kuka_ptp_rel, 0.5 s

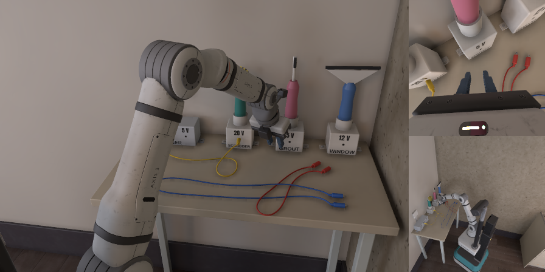R joints 4 26 97 1 29 -1, 701 -44 72, 45 -2 -89, -6 -100 0, 28. Torso joints 332. Base. Camera -194 -415 648, 70 51 -49, 56 -83 -6

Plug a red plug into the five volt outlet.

PTP_REL {A1 7.02, A2 6.55, A3 -8.30, A4 -6.41, A5 2.24, A6 12.30}
